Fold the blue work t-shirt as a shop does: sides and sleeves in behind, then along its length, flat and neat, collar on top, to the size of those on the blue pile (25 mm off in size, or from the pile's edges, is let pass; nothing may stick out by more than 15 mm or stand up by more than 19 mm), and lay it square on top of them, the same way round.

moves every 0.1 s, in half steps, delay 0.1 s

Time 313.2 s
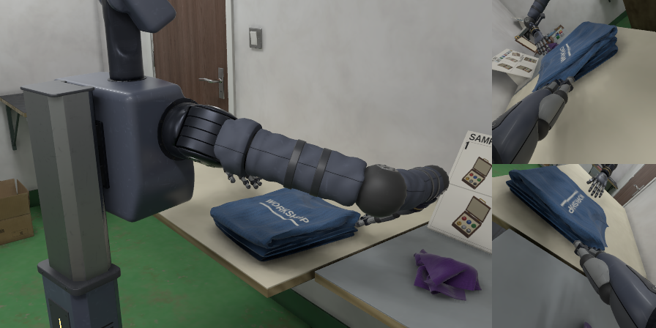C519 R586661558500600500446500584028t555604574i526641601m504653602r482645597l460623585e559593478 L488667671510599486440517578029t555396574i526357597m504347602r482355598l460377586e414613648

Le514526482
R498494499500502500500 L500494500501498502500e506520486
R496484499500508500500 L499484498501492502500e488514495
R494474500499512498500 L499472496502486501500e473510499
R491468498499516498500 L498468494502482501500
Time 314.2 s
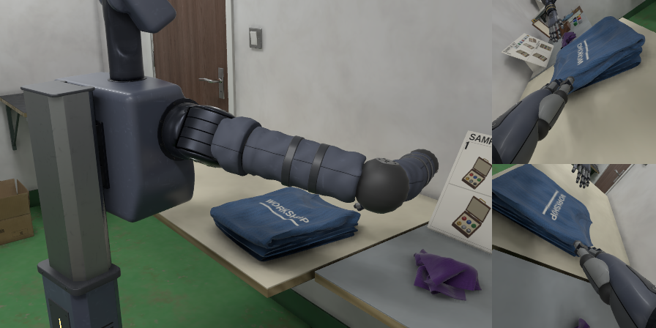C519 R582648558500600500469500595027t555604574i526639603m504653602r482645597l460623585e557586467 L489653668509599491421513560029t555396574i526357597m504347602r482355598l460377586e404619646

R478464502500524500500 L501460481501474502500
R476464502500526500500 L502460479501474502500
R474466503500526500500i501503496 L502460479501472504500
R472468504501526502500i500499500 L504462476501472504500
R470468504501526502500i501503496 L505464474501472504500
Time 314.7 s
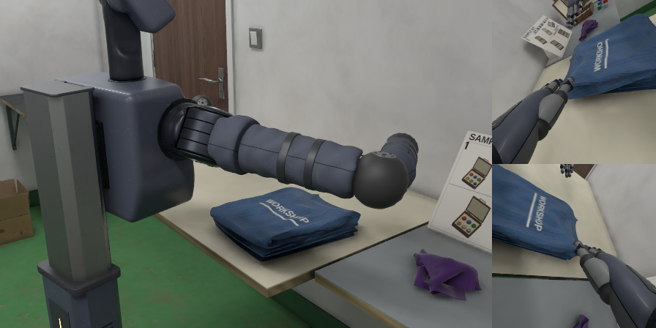C519 R575638559500600500494500600028t555604574i526640601m504653602r482645597l460623585e554581461 L489642663508600495407510537029t555396574i526357597m504347602r482355598l460377586e396619646

R468470505500526500500 L507466471501472504500
R466474505500526500500 L506468469501474502500
R466478505500526500500 L506470467501474502500
R464480506500524500500i500499500 L506472467501474504500
R464480506500524500500i500503496 L508476467501476504500e516514491
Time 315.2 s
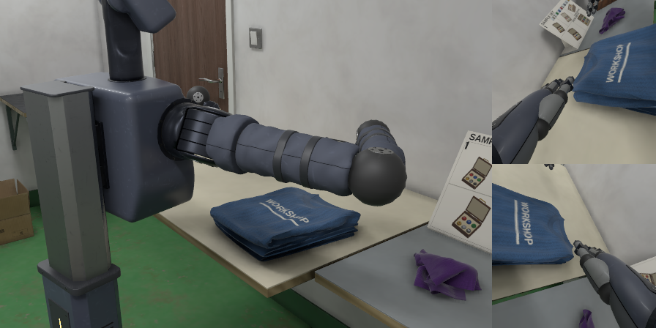C519 R566631560500600500518500598028t555604574i527640601m504653602r482645597l460623585e552578457 L491633654506600498401506512029t555396574i526357597m504347602r482355598l460377586e394619646

R466482505500522500500 L511476466503478503500e555558458
R468486505500520500500 L508480469503480503500e586586427
R469490507500520500500 L506484469501480502500e590578419
R471492506501518502500i500499500 L507486471501482504500e580554430
R472492505501514502500i500503496 L506488476501484504500e571534441
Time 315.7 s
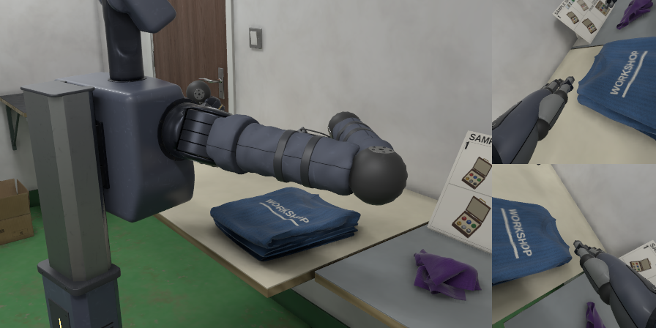C519 R557628562500600500537500593028t555604574i526640601m504653602r482645597l460623585e553579458 L493628646504600500400504492029t555396574i526357597m504347602r482355598l460377586e413636629

R480494503500510500500 L502492483501490502500e549520458
R490498503 L500498492501496502500e522508482
hold
hold
Ri500499500
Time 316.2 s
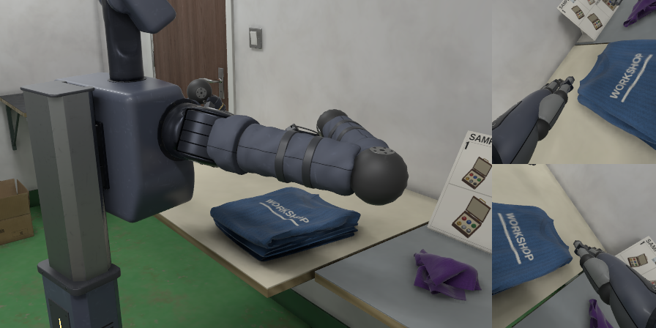C519 R554627562500600500541500591029t555604574i526641600m504653602r482645597l460623585e554579459 L493627643503600501401503487029t555396574i526357597m504347602r482355598l460377586e419639624

R499498498i501503497 L500496500
R499490498i500499500e499484498 L500488500e500490500
R500478500i501504495e500472500 L500480500e499478498
R500468500e500466500 L500470500e498468499
R498462501e500462500 L500460500e500462500
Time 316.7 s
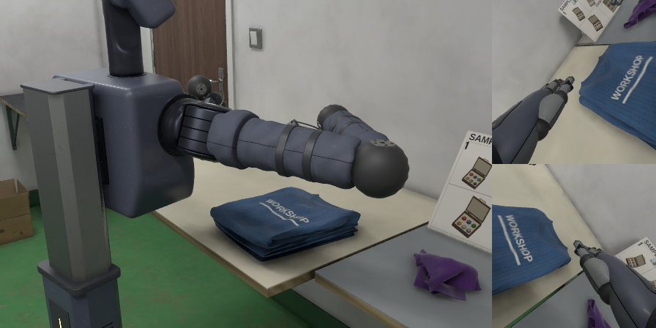C519 R555623562500600500541500591028t555604574i526640602m504653602r482645597l460623585e554574459 L494623643503600501401503487029t555396574i526357597m504347602r482355598l460377586e419634624

R500452500e500458500 L500450500e503456503
R500450500e500458500 L499450498e505456503
R500456500e500460500 L500456500e502458501
R500460500i500503496e500460500 L500460500e500460500
R500460500e500460500 L498460501e498460501
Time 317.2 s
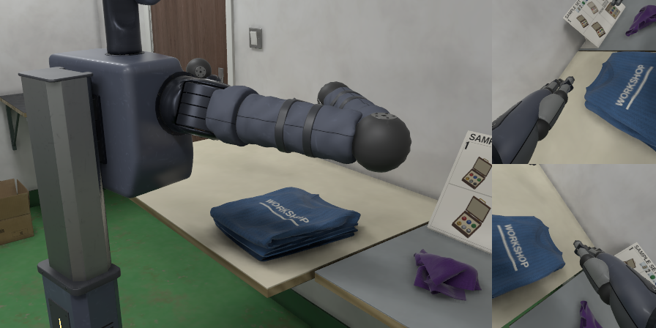C519 R555610562500600500541500591028t555604574i527640601m504653602r482645597l460623585e554563459 L494610643503600501401503487029t555396574i526357597m504347602r482355598l460377586e420622625

R500458500e500460500 L498458501e500460500
R500462500e500460500 L500462500e499460498
R498462501e500458500 L500462500e499460498
R498460501e500458500 L500460500e500460500
R500458500e499460498 L500458500e501458502
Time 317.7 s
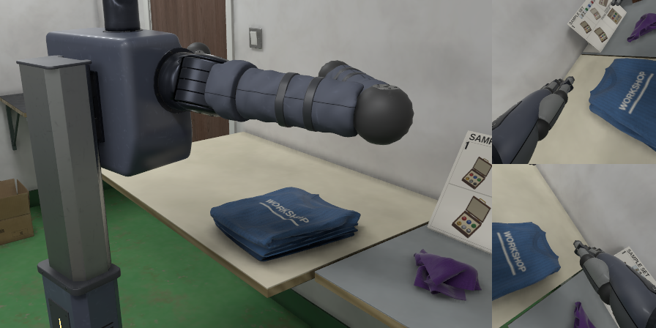C519 R554599562500600500541500591028t555604574i526640601m504653602r482645597l460623585e554551460 L493599643503600501401503487029t555396574i526357597m504347602r482355598l460377586e420611624

R500458500e499460498 L500458500e500458500
R500460500e499458498 L500460500e498458499
R500456500e500456500 L500456500e500458500
R500458500e500458500 L498458501e500460500
R499460498e499460498 L500460500e500460500
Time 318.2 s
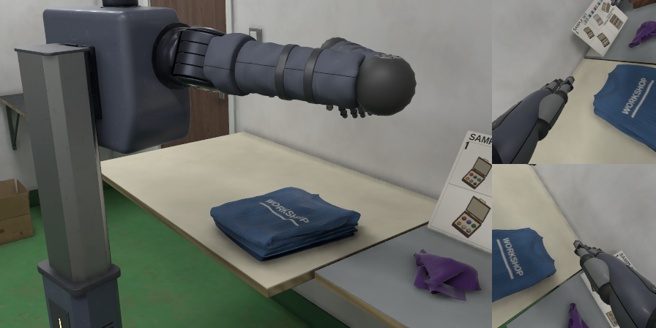C519 R555587562500600500541500591028t555604574i526640601m504653602r482645597l460623585e554539459 L493587644503600501401503487029t555396574i526357597m504347602r482355598l460377586e420599625

R500460500e499460498 L500460500e500460500
R500460500e500460500 L500460500e498460501
R500468500e500462500 L500468500e495464497
R498478501e500468500 L500478500e492472494
R498488501e501482502 L498488501
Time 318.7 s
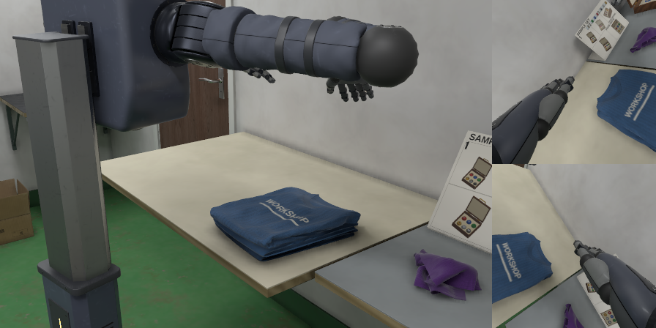C519 R554578562500600500541500591028t555604574i526641601m504653602r482645597l460623585e554529459 L494577643503600501401503487029t555396574i526357597m504347602r482355598l460377586e419589624

R500496500
L500500500
hold
hold
Lr500499498
Lt505502501i500502502m500500501
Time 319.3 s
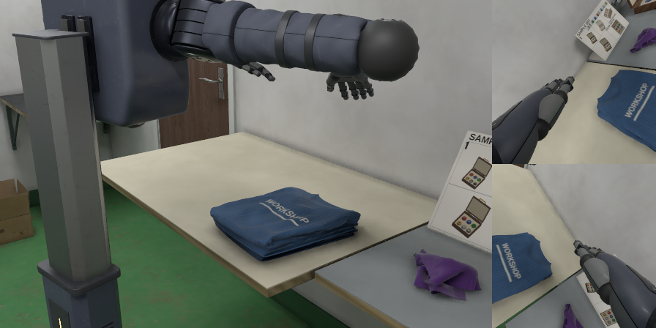C519 R555577562500600500541500591028t555604574i526641601m504653602r482645597l460623585e554528459 L494577644503600501401503487029t555396574i526357597m504347602r482355598l460377586e419589624

Lt520521513i498508510m500507508r500501501
Ri500499500 Lt521550532i496522520m500520517r502512511l502503504
Ri500503496 Lt497579545i495531523m499535520r504520517l505506507
Lt453592539i497524516m499534515r505532521l509512512
Lt442572521i498518509m500524508r503523513l509513511
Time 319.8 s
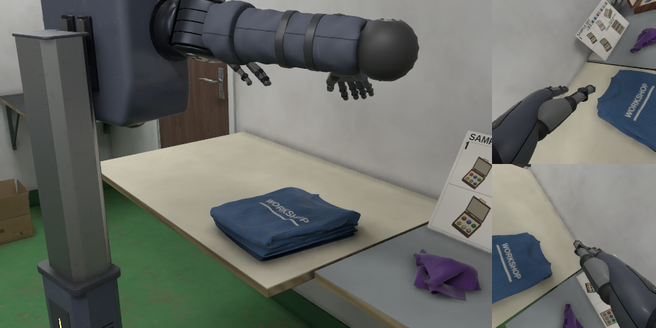C519 R555577562500600500541500591028t555604574i526639602m504653602r482645597l460623585e554528459 L494577644503600501401503487062t571454612i522381618m504373621r485369610l463381590e419588624

Lt459540505m500514503r501515507
Lt482518497r501509503
Ri500499500 Lt491507498l501503502
Ri501503496 Ll502503502
Ll502504503
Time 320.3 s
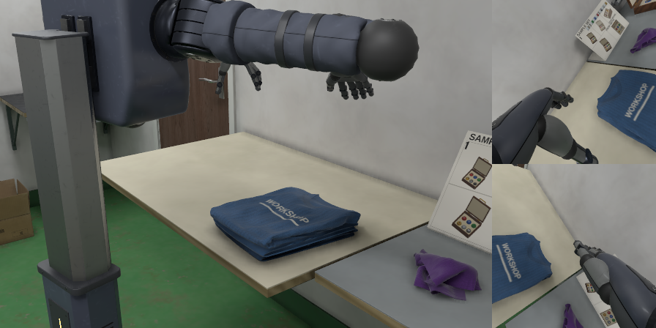C519 R555577562500600500541500591028t555604574i526639602m504653602r482645597l460623585e554528459 L493577644503600501401503487096t518512623i521394624m504393625r488392621l471394600e419588624

hold
Rt509494503i499500500m500498502
Rt522471519i497488511m500490509r501495505l501499501 Ll500499500
Rt517441537i496475519m500477517r503484514l503495506
Rt486415546i496473518m500464519r504474519l507489512
